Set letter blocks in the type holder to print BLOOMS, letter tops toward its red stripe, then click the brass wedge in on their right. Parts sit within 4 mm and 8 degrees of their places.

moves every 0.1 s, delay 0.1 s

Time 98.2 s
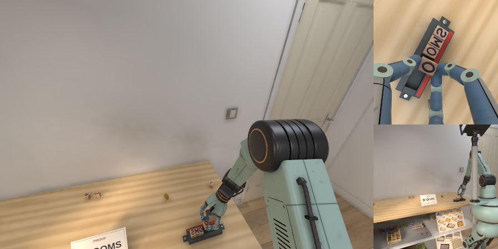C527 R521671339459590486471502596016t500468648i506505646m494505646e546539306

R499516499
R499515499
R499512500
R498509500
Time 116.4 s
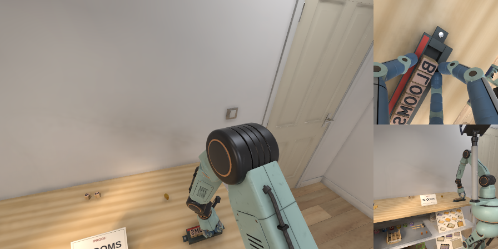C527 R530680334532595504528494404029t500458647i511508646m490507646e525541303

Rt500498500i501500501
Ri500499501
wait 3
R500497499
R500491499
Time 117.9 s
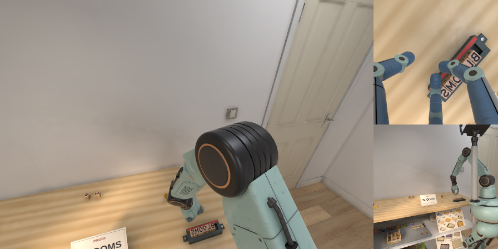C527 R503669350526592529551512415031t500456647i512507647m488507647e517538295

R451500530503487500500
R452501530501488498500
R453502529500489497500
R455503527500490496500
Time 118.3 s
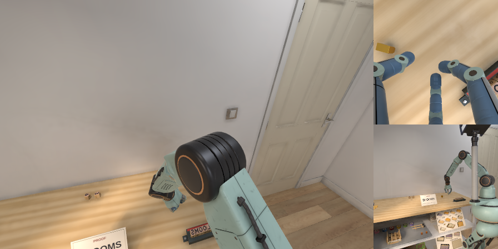C527 R482669362523591535566512426031t500456647i512507647m488507647e507547299

R463504522500491496500
R471505517500493496500
R481504512500496498500
R488504507500498499500
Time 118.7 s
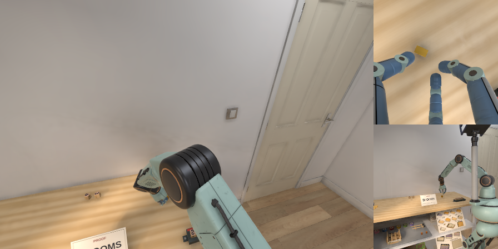C527 R470671370525590536573507432031t500456647i512507647m488507647e501554302

R495502503
hold
hold
hold
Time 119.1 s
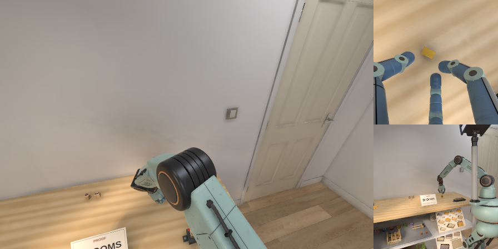C527 R468671371525590537574507433031t500456647i512507647m488507647e499557303

R503508503500498500500
R505517506
R507524509500498500500
R506525511500498500500
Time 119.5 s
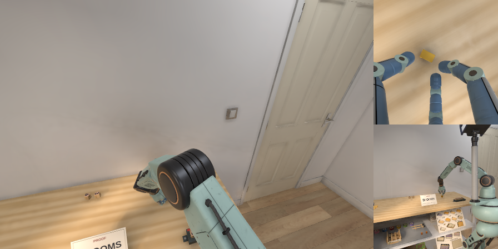C527 R470678373524590537575507435031t500456647i512507647m488507647e499561305

R504518509
R502509505
R500503502
hold
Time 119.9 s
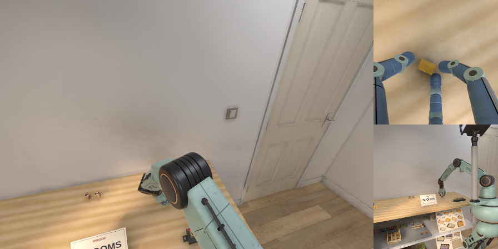C527 R471683376524590537576507435031t500456647i512507647m488507647e498565308

hold
Rt500509500i495497499m504497499
Rt500508500
Rt500508500i495497498m505497499
Rt500508500i495497498m505497499
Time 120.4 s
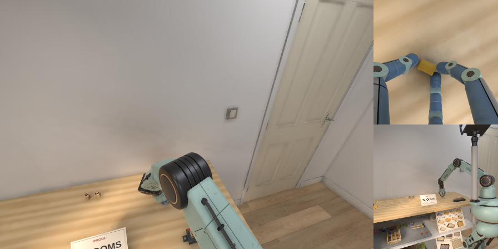C527 R471683376523590537576507436020t500464647i507504646m491505646e498565308

Rt500508499m505497498
Rt500508499i495497497m506497497
Rt500509498i494496496m507496496
Rt500510498
Rt500511497i494495496m506495496
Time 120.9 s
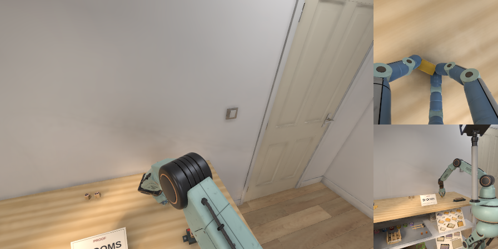C527 R471683376523590537576507436016t500467648i506504645m493505646e498565308

Rt500511497
Rt500511497
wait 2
R500496500
R501489499500501500500
R505477495499510503500
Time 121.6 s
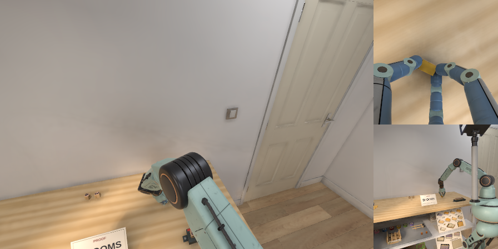C527 R471682376524590537576507435016t500469648i506505645m493505646e498565308

R511468490498522506500
R518471485497534508500
R523481482497543510500
R524488482497548510500
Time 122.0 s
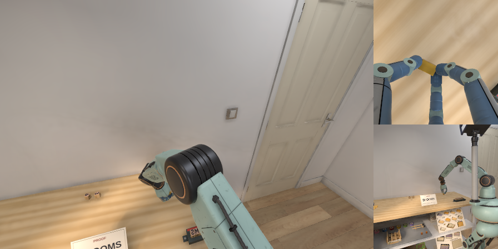C527 R478670369527594523538512408016t500469648i506505645m493505646e505555305

R525491483496549509500
R525494484496549508500
R525497484496549506500
R526498485496550505500
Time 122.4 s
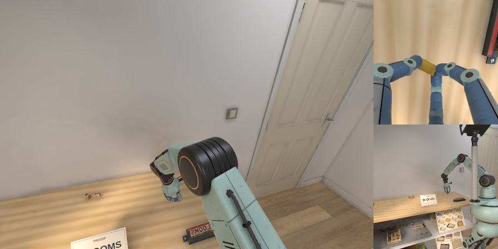C527 R488667362523597499466507406016t500469648i506505645m493505646e512551307

R527499487496550505500
R528499488496549504500
R528499489496549503500
R529500489495549502500
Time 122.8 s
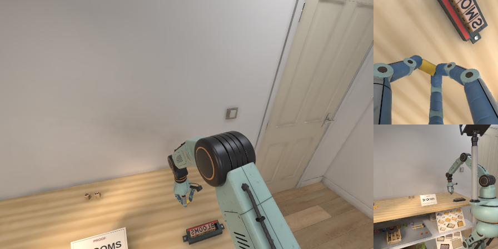C527 R498667356511598483416501446016t500469648i506505645m493505646e519549308

R531500489494549502500
R532500488493548502500
R533500488493548502500
R535501488492548502500
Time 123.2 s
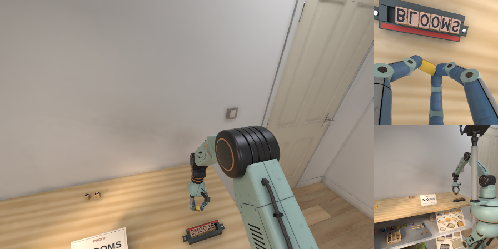C527 R512667351489596473403496525016t500469648i506505645m493505646e534544309

R535503487491548502500
R535504487491546502500
R533504487491542502500
R528504488492535501500
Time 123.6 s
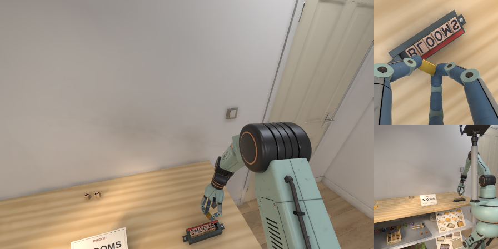C527 R527668345468592476442501581016t500469648i506505645m493505646e547541308

R522505491493528501500
R515504494495519501500
R509503496497511501500
R504502498
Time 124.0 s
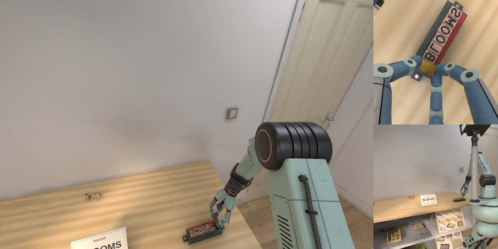C527 R533670342459589480469507595016t500469648i506505645m493505646e553541308

hold
R500500500500500500500
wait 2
R500504500501500499500
R500509501
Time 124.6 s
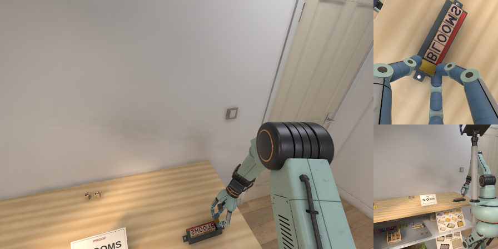C527 R534671342459589480470507595016t500469648i506505645m493505646e553541308

R500513501
R501515501500501500500
R501514500
R500512499
